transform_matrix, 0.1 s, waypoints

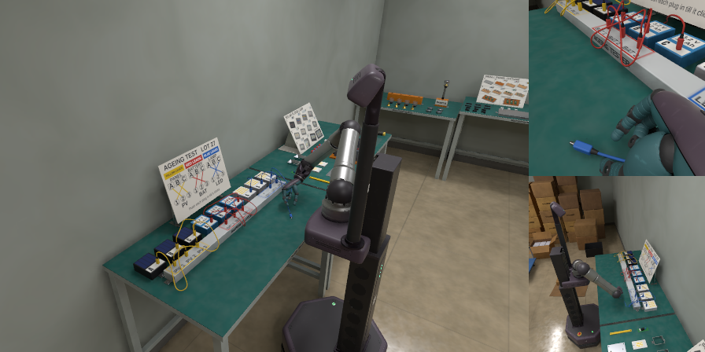R 376 -170 51, -38 46 -80, 77 64 0, 12, tips 15 28 125, 15 66 125, 7 44 74, -10 40 66, -21 39 59. Base. Camera -325 1212 1040, 47 -75 -47, -85 -53 0
matrix: -0.511 0.772 -0.379 0.376 0.618 0.636 0.463 -0.170 0.598 0.002 -0.801 0.051; gripper: 0.012; thumb: 0.015 0.028 0.125; index: 0.015 0.066 0.125; middle: 0.007 0.044 0.074; ring: -0.010 0.040 0.066; little: -0.021 0.039 0.059
base: 0.000 0.000 0.000

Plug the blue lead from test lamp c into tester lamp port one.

matrix: -0.472 0.807 -0.355 0.358 0.643 0.590 0.487 -0.138 0.603 0.001 -0.798 0.022; gripper: 0.011; thumb: 0.014 0.027 0.124; middle: 0.007 0.044 0.075; little: -0.021 0.039 0.058
